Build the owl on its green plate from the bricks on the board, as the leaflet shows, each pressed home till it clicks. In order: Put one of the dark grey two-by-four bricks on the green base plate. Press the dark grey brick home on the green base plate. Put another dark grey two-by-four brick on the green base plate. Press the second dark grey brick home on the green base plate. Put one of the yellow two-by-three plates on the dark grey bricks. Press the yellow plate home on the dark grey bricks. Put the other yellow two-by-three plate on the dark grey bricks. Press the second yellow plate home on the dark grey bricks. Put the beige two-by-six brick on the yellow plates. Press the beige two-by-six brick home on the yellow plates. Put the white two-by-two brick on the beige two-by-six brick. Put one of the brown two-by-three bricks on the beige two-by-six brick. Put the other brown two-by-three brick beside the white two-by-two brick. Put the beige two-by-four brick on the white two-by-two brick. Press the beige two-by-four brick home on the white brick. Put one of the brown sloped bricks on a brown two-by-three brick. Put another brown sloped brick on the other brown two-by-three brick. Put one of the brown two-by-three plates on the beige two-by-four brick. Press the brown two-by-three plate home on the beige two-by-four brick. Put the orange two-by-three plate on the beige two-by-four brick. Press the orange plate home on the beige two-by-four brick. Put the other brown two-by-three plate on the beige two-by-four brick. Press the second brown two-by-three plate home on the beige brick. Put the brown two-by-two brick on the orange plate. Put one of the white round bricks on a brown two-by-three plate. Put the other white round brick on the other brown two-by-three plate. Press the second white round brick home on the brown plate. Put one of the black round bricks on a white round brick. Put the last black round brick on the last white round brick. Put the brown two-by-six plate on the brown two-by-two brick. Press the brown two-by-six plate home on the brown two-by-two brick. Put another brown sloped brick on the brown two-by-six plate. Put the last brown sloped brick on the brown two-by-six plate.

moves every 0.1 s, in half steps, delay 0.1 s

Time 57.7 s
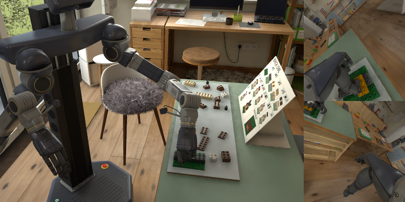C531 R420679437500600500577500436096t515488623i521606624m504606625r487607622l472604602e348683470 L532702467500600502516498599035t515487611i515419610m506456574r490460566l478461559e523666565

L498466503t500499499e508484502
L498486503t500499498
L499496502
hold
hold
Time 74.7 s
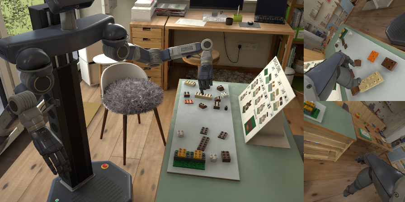C531 R420679438500600500577500436096t515488623i521606624m504606625r487607622l472604602e348683470 L573694597517598493534501594026t515482624i515425626m506457574r490460566l479461560e504662632

L505518532
L500512512503502499500
L499504502
hold
hold
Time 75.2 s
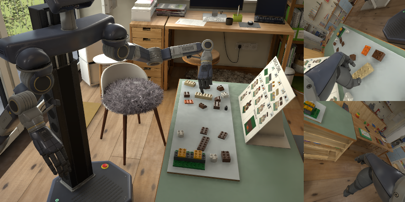C531 R420679438500600500577500436096t515488623i521606624m504606625r487607622l472604602e348683470 L574697603518598494535500594026t515482624i515425626m506457574r490460566l479461560e504661633

hold
L499498502
L499502502
L498516499
L499532497498500499500
L500534500
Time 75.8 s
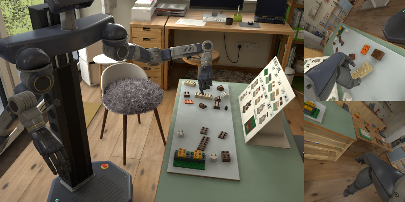C531 R420679438500600500577500436096t515488623i521606624m504606625r487607622l472604602e348683470 L574700603518598494534500594026t515482624i515425626m506457574r490460566l479461560e504661632

L499528502
L497514501
hold
hold
hold
hold
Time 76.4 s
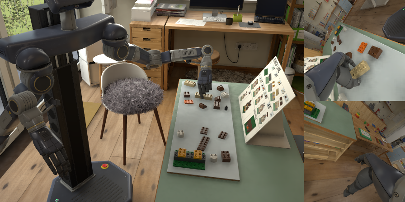C531 R420679438500600500577500436096t515488623i521606624m504606625r487607622l472604602e348683470 L574705603518598493534500594026t515482624i515425626m506457574r490460566l479461560e503664631

hold
L498498499
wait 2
L498498499
hold
Lt500495500i500505500
hold
Lt500495500i500506500
Lt500496500i500506500
Lt500496500i500506500
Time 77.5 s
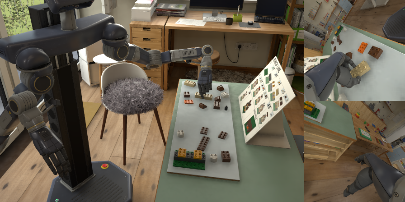C531 R420679438500600500577500436096t515488623i521606624m504606625r487607622l472604602e348683470 L574705603518598493534500594018t515477624i515431626m506457574r490460566l479461560e504664631

Lt500499500i500501500
Lt500494499i500507498m500500499r500500499l500500499
Lt501488497i502513496m500500497r500500497l500500497
L498496499t501483495i502518494l501500497
L497480498t501483495i502516495m500500497r500500497
L495462493t501482495i502517495m500500497r500500497l501499497
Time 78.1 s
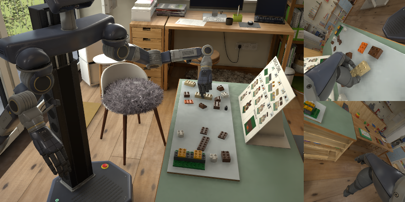C531 R420679438500600500577500436096t515488623i521606624m504606625r487607622l472604602e348683470 L574705603518598493534500594015t515475624i515434625m507457572r490460564l479461557e504664631

L491454467m500500497
L482456437500498500500m500500497r500500497l500500498e497504501
L473466409500496500500i503517495m500500497r500499497l500500498e496514495
L469474391500496500500e499520486
L467480383500496500500m500500497r500499498l500499498e506522478
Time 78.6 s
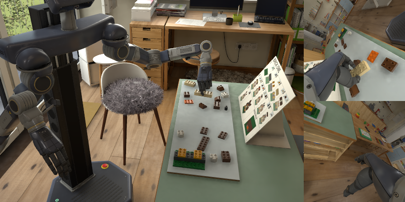C531 R420679438500600500577500436096t515488623i521606624m504606625r487607622l472604602e348683470 L571694590518598494533500594015t515475624i515434625m507456567r490460559l479460554e503664631

L467482383498496499500e511518476
L467482383498496499500m500499498r500499498
L468484386500494500500
L468486386500494500500m500499498r499499499l500499499
L469488384498494499500e529502461
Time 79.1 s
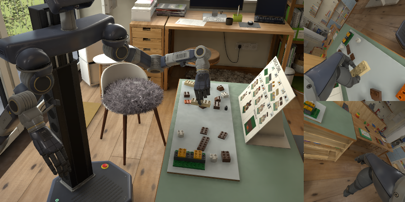C531 R420679438500600500577500436096t515488623i521606624m504606625r487607622l472604602e348683470 L562690557519598495529499596015t515475624i515434625m507456564r490458557l479459552e507669624

L467492383498494499500e531498458
L466496385498494499500e535496451
L466500385498494499500
L469502384
L469504384500496500500
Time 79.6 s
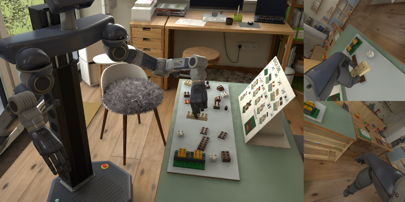C531 R420679438500600500577500436096t515488623i521606624m504606625r487607622l472604602e348683470 L554688525519598496523499597015t515475624i515434625m507455562r490458556l478458551e516668610

L468506386500494500500e530488425
L468506386498494499500e527486423
L470506387498496499500e522486416
L469508391498496499500e516486415
L472510402498496499500e509486423
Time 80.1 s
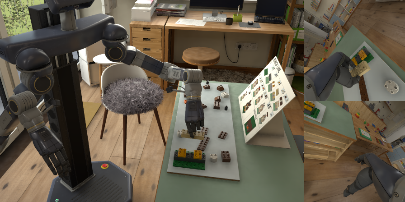C531 R420679438500600500577500436096t515488623i521606624m504606625r487607622l472604602e348683470 L545690492519598497519499598015t515475624i515434625m507455562r490458556l478458551e525665588

L483514433
L491516463
L496510486
hold
L501500503
